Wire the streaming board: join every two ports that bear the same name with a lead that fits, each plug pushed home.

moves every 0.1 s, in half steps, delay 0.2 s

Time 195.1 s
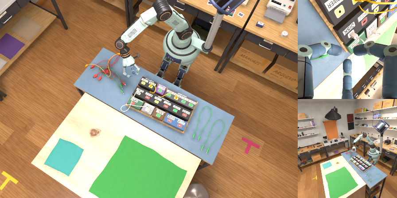C567 R479867450531577443500441420024t500480633i518510632m483510632e525768509

R455522505511534489500
R455524505509534488500
R457528506509534488500
R455530505510534487500
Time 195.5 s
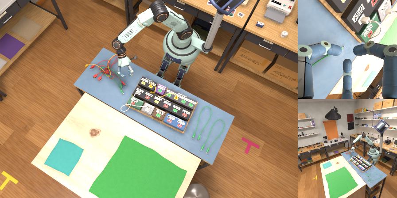C567 R468871452523579443474449418024t500480633i518510632m483510632e520771509

R458536502509532485500
R460542501509532485500
R463552498509532485500
R466558496508530484500
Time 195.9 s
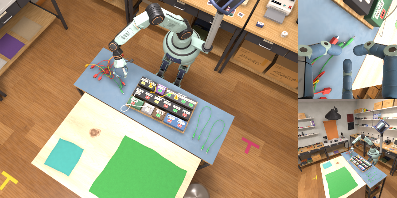C567 R458879453517581444446460426024t500480633i518510632m483510632e514776508

R477558493507522487500
R488550491505512491500
R497530492
hold
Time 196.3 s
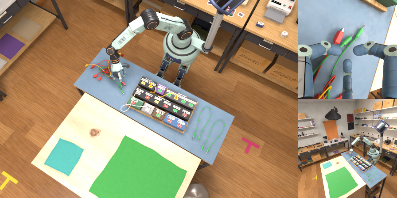C567 R452891452516582446429471435024t500480633i518510632m483510632e507785505

hold
R501500502500500500500
hold
hold
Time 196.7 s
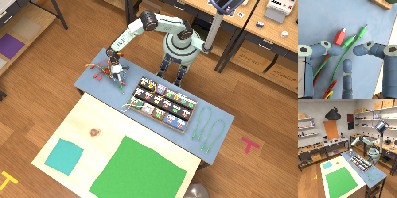C567 R451893451516582446429472436024t500480633i518510632m483510632e505787504

R506508478504500502500t500499500m499500500
R511518456507500502500
R514524443510502503500
R512524447510502503500
R511524459508502504500
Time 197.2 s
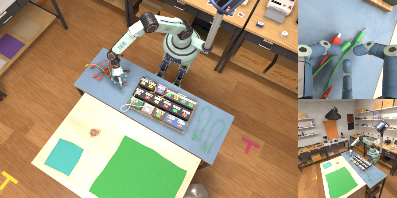C567 R453896445516584449429474435025t500479633i518510632m482510633e505788501

R509530470507502502500t500499501
R506536478504500502500
R497538490t500498503
R491534512
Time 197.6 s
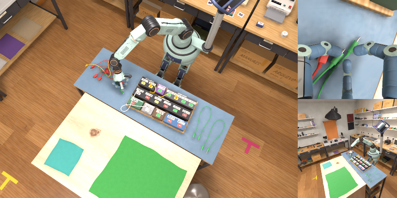C567 R456898438514588455428478434024t500481630i518510632m482510633e507790496

R485532532t500496505
R481532543t500494506
R482532542t500492506
R486504541t500499500
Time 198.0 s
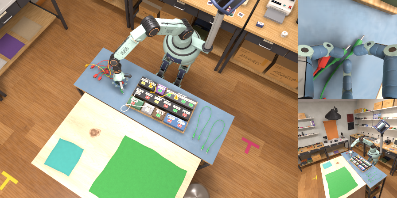C567 R454901442515589457428480434024t500482632i518510632m482510632e506790496

R489502541t500498501m495500503
R493504526
R496504511t500498501m494499503
hold
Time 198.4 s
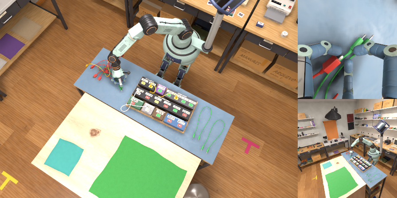C567 R451902449514588454429477434023t500480633i518510632m486511631e504791500

Rm493499504
Rm492499504
Rt500497501m491499504
R500504503
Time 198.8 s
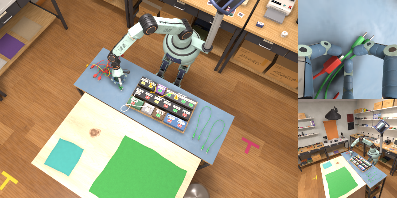C567 R451902450513588454429476434023t500480633i518510632m486511631e504791500

Rm490499504
R502506499496494498500m489499505
R503508490492484496500
R502512483488478494500t500499501m489499505
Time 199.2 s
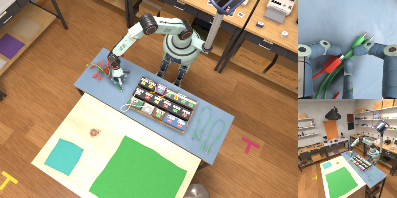C567 R451902450513588454429476434024t500479633i518510632m485510631e504790500

R506516478484474492500m490501506
R507518479487478493500t500506500i496498500m501502504
R506520485m503504504
R506520488498496497500t500505500m503504504
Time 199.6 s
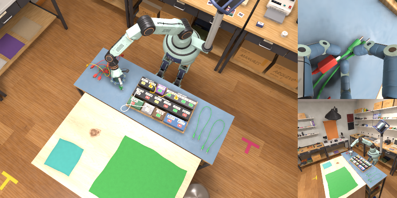C567 R452902448522584450438472426025t500478633i518510632m481504629e500795500

Rt500504500i496498500m502501503
Rt500504501i496498501m502500503
Rt500504501i496497501m502499503
Rt500504501i500499500m499500503
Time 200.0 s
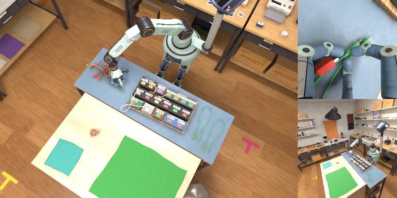C567 R452902447526583450441473424013t500485632i513508632m489507630e499797500

R502514496t500504500m497501502
Rt500505500
Rt500503498i495497497m502497499
R501508494
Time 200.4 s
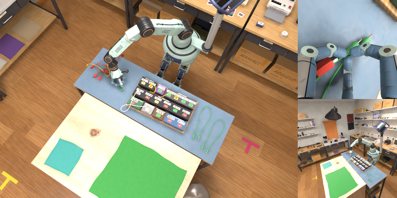C567 R452902446526582449442472424008t500490632i512507632m491507630e499797500

R501500494i494496497m503496499
R502490496t500503498m504497499
R503480498t500504497i496498498m505497498
R500468500t500505497i496498499m506496497
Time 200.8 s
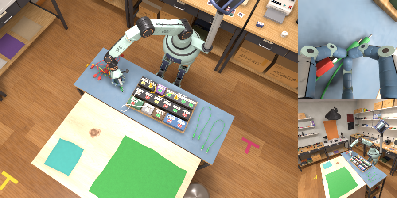C567 R452902446526582449442472424005t500490632i509505630m491506631e499797500

R498460501t500505497i496498499m506495496
R500468500t500506497i496498498m507495495
R500486500t500507496i495497497m508494494
Rm509493493
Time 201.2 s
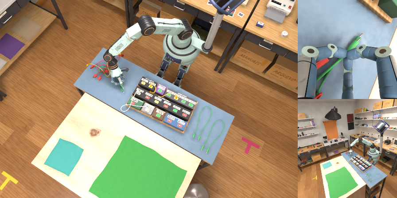C567 R452895446526582449442471424002t500491632i506503629m492506632e501794501

R500500500t500508495i494496496m510493492
hold
Rt500509494i492495495m511492491
Rt500510493i492495494m512491490
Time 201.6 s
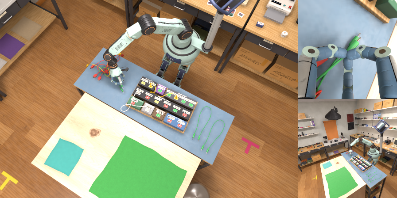C567 R453894445526582449442472424001t500491633i505504630m492507632e502793501

Ri491494493m513491489
R501500502t500511492i490494492m514490488
hold
Rt500512491i489493491m515489487
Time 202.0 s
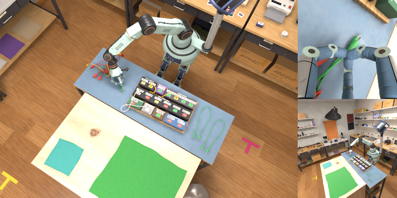C567 R453894445526582449442472424001t500491633i505503630m492507633e502793501

Rt500513490i489493490m516489486
R500502500500502500500
R500508500505510503500t500507493i494496494m510492490
R500516503511520504500t500497498i504502500m500498496
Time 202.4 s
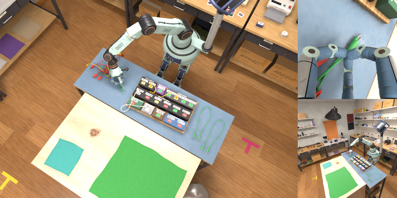C567 R453894446526582449442472424001t500491633i505503630m492507633e502792501

R500518503514526505500t500490499i511506502m492503499
R500516503514524505500t500489501i512507504m490504501
R499502508508516504500t500491501i510506503m491504502
R495484514t500497501i504502502m496502501
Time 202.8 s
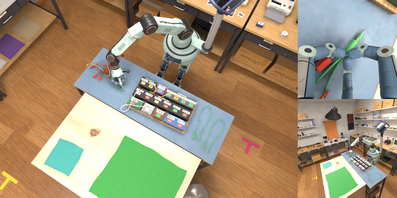C567 R452898446517586452431475432011t500485632i511506630m488507631e504790500

R494464518i501501500
R495456519
R497470512
hold
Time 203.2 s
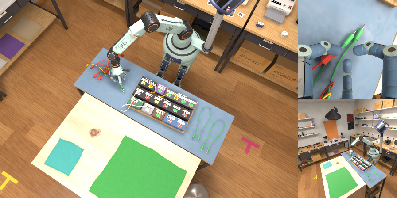C567 R451893449513587453428476434024t500480633i517510633m482510633e507786501

hold
hold
R500496500500494500500
R499494498497488500500
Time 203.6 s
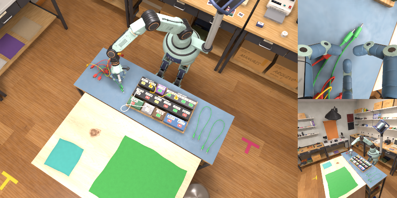C567 R451891450513588453429476434024t500480633i517510632m482510633e508784503

R498502497496484498500
R499512496493480498500
R499516496493482498500
R500516497496486498500
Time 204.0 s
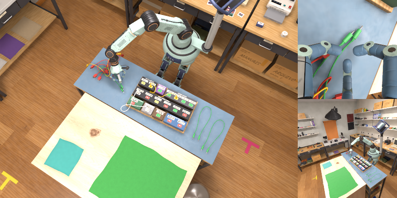C567 R451890450518586453435475428024t500480633i517510632m482510633e507786503

R500510497
hold
hold
hold
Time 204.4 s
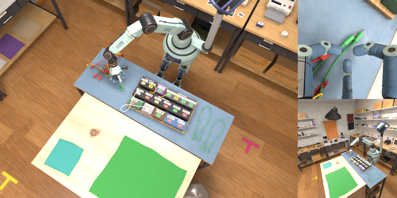C567 R451893449523585453441474424024t500480633i517510632m482510633e503790502

R515520473496498498500i501500501
R527536451493496495500
R522540457493496495500i501500500
R511532479
R502522493497500500500
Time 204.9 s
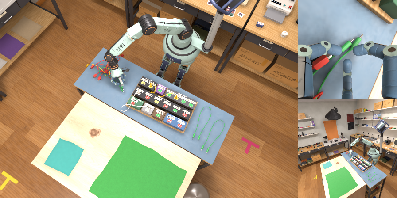C567 R454897444525583451442473423024t500480633i517510633m482510633e502793499

R500514500
R496508511
R490504520m498500501
R485504527t500498500m497500502
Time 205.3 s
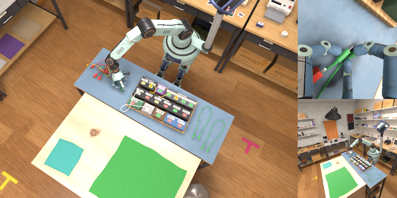C567 R455902441527582449442472424024t500480633i518510633m484510632e501796498

R485504527m496499502
R491504517
Rm495499502
R500504503t500498501
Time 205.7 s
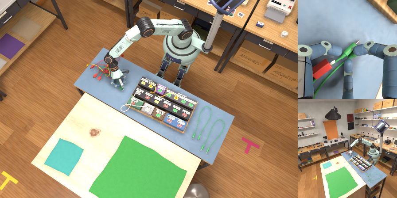C567 R453902446527582449442472424023t500480632i518510633m485511632e499797500

Rm494499502
hold
R500504503m493499503
hold
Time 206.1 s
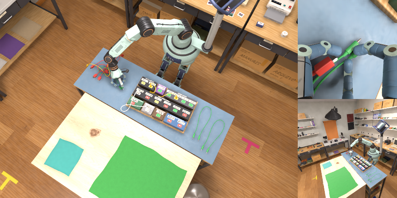C567 R453902446527582450442472424024t500480632i518510633m484511632e499797500

Rm493498503
hold
R500510500m492498503
R503518495t500500501i499500500m494498503
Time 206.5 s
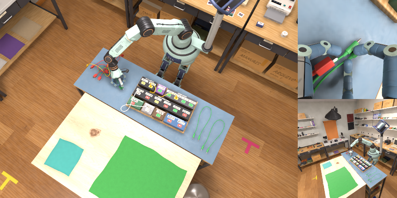C567 R453902446527582450442472424024t500479632i518510633m484511632e499797500

R503520495t500505500i496498500m501497501
R503520495m502497501
R503520495497500500500t500505500i496497500m502497501
Rt500504501i496497500m502497502
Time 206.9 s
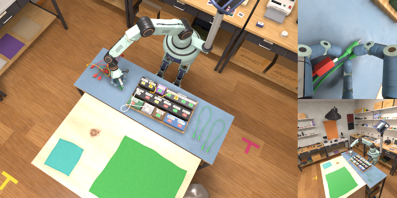C567 R453902446526582450442472423024t500480632i517510633m484511632e499797500

Ri496497500m502497502
Rt500504501i495498500m502497501
Rt500504501i499500500m502497501
Rt500499500m502497501
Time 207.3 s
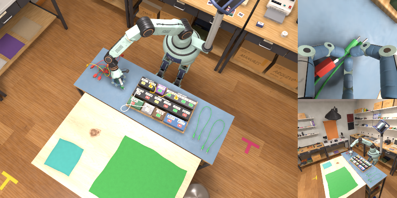C567 R453902446527582450442473423011t500486632i512507633m490508631e499797500

Rt500498500m502497501
Rm503497501
Rm503497501
Rt500503499i495498497m503497497
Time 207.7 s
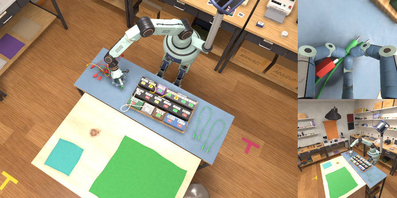C567 R453902446527582450442472424008t500487631i512507632m493505632e499797500

R502508496
R502500496t500504499i494497497m504496496
R502488496i495497498m504495496
R500476497t500505498i496498498m505495495
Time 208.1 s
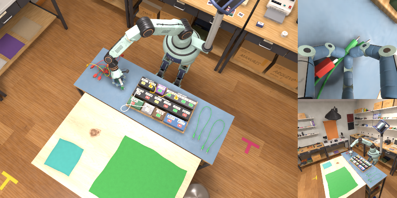C567 R453902446527582450442472424006t500487631i511506631m494505632e499797500

R500468500t500506497i496498498m507494494
R500462500i495498497
R500470500t500507496i494497497m508493493
Rt500507496i494497496m509492492
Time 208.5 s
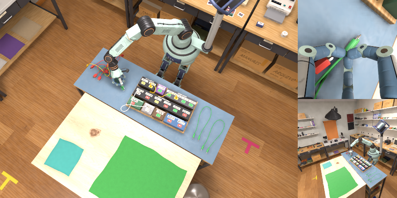C567 R453898445527582449442471424003t500488632i508504630m494506632e501794500

Rt500508495i493497495m510492491
Rt500508495i493497495m511491490
R498500501t500508495i492497495m512490490
R482490499498500504500t500509494i492497494m513490489
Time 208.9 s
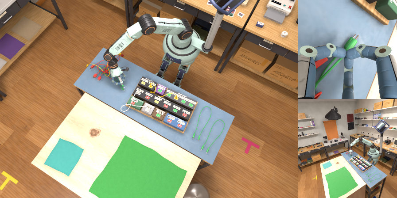C567 R453894445527582449442471424002t500489632i507502629m494506633e502792501

R455478495497502510500t500510494i491497494m513489488
R430464491495502517500t500510493i490496493m514489487
R414454491496502521500t500511493i490496492m515488486
R409446490496504524500t500511492i489495491m515487485
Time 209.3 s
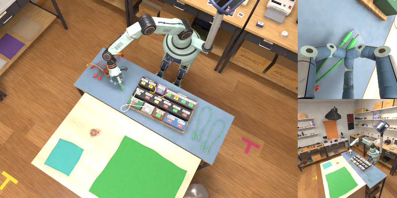C567 R449892445524582448443469424001t500489632i506502629m495507633e501793501

R411442491496504524500t500512492i488495491m516487484
R414438491499504524500i487495490
R417432491501504524500t500513491i487494490m517486483
R425424492501504524500i486494489m517485482
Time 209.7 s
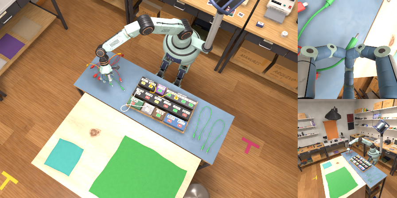C567 R429881443509583445447458426001t500490632i506502629m496507633e499795503

R435416492501506524500t500514490i485493488m518485481
R454406493503506523500t500515489i485493487m518484479
R475396494506506521500i484493487m519484479
R496392498508508517500t500516488i483492486m520484478
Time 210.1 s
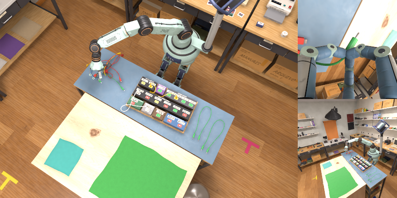C567 R413864441493584446453450427000t500490632i506502630m496507634e497797503

R511390501507508515500i483492485m520483477
R521392504507508515500t500517487i482492484m521483476
R527392505505508513500t500518486i481491483m521483474
R529394505507508512500m522482474
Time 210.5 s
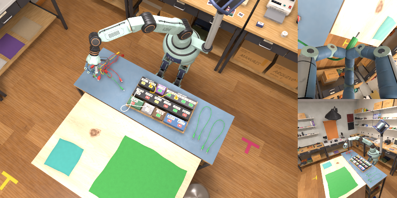C567 R410842441479585451456447427000t500490633i506501630m496507634e504789504

R532394505505508513500t500518485i480491481m522482472
R532394505504508515500t500519485i480490481m522481472
R535394506504508515500i479490480m523481471
R535396506504508515500t500519484i479490479m522480470
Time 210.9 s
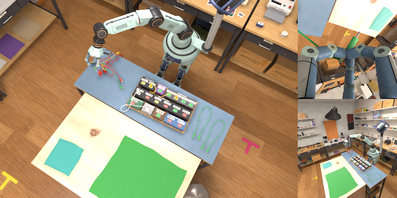C567 R416818443468584456457446428000t500491632i506502630m497508634e515777505

R536396507502510516500t500518485i477490477m521480470
R533398507501512517500i476490477
R529404505501512517500t500518485i475490476
R517442502500508510500m521481470
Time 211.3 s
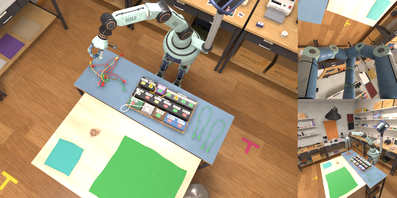C567 R424796444455580460459442429000t500494630i507500630m501507633e526769507

Ri474490475m521481469
Rt500519484i474489474m521481468
R500500500t500518485i475490475m520481470
Rt500514488i479493481m516483476
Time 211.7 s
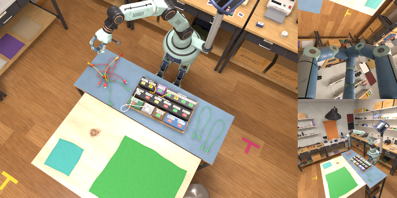C567 R428782445447576463459439432000t500494630i508500630m501507633e531765508

Rt500510491i483496486m512485482
Rt500506494i488499491m507488487
R500506497499500498500t500504496i490499493m505490489
R507516492497498492500t500497499i498504498m496495495
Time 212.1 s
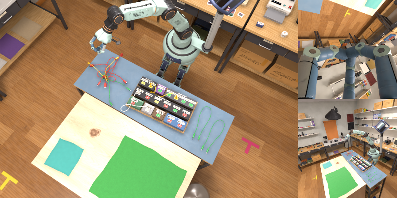C567 R428782445447576463459439432000t500494630i508500630m501507633e531765508

R510536484495496487500t500488502i508510502m484502500
R507570477496494478500t500485503i513512503m481506502
R505596471496492472500i511509503m485506503
R501606469496492472500t500495501i505504502m493503502
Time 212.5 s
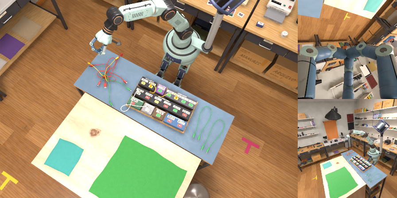C567 R429786443451578461457440433003t500489630i509503629m494505630e530766508

R501604469497494474500m498501500
R502602470497496474500t500501500
R501606472496496475500i499499500m501500500
R501606472497496477500
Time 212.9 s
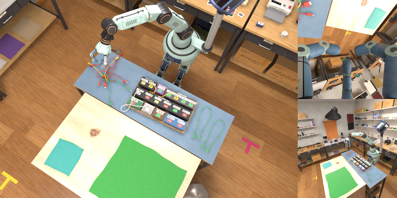C567 R430808437470585457449447432029t500477633i519512633m480510633e523771504

R501604472497496477500t500501500
R501604472497496477500m501500500
R502604473496496478500t500501500
R501606472496498478500t500501500i499499500m501500500
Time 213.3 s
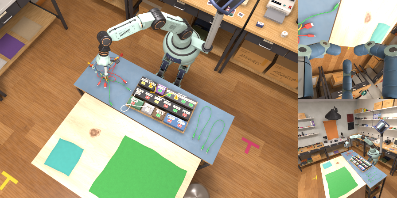C567 R431831430487588455443456431027t500479633i518511633m481510633e515780500

R501604472495498481500
R501606472495498481500
R502604473494498482500
R502604473495498484500
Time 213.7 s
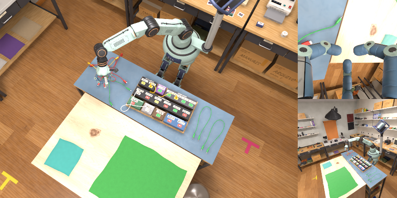C567 R431850425500588453438463431025t500480633i518511633m482510633e506792495

R502606473493498485500
R502608470493498485500
R503594475493498488500
R502576480
